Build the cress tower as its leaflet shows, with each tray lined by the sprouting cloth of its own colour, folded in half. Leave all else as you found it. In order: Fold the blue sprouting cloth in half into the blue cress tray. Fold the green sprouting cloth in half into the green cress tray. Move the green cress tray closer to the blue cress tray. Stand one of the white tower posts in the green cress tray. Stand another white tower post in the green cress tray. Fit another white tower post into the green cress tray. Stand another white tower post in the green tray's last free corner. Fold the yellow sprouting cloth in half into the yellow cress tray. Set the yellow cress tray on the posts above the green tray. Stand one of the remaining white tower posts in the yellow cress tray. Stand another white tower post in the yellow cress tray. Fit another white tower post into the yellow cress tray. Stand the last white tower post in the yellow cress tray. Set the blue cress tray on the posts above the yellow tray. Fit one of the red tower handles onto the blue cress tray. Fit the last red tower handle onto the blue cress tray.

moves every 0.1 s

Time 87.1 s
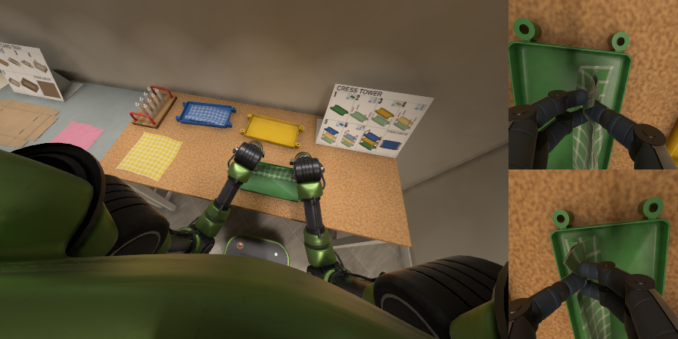C562 R546671332503599511476511404000t500483642i512494643m488494643e557656234 L500672345503599511520489597000t500501643i512486643m488490647e451656259

R499507492504500499500 L498506492504500499500
R499506493504500499500 L498506492504500499500
R498506493504500499500 L498506493504500499500
R498506493504500499500 L498506493504500500500
R498506493504500499500 L498506493504500499500
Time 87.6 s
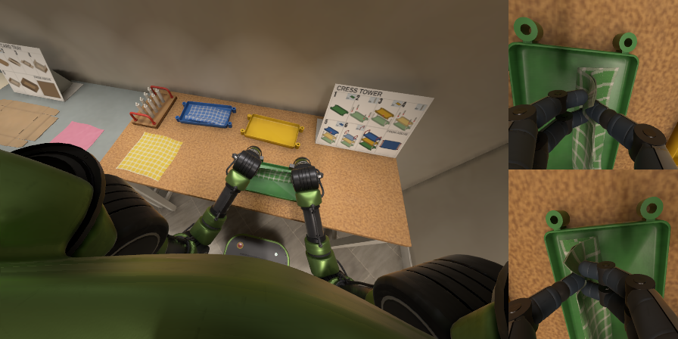C562 R546674330504599516476517404000t500483642i512494643m488494643e558656227 L500674343504599516520483597000t500501643i512486643m488490647e446656254

R498506492504500499500 L498506493504500499500
R499506493504500499500 L498506493504500499500
R499506493504500499500 L498505493505500499500
R499506493504500499500 L498506493504500499500
R499506493504500499500 L498506493504500499500
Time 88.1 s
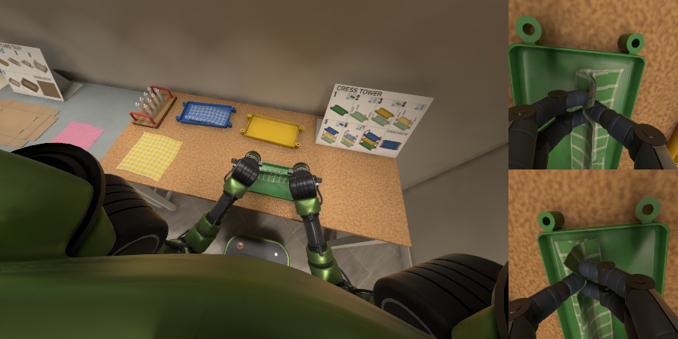C562 R545677328505597522476522405000t500483642i512494643m488494643e560655221 L499677340505597522520478595000t500500643i512486643m488490647e442655248

R498506493504500499500 L498506493504500499500
R498506493505500499500 L498506493504500499500
R499506493 L498506493504500499500
R499506493504500499500 L498507494504500499500
R499506493504500499500 L498507493504500499500
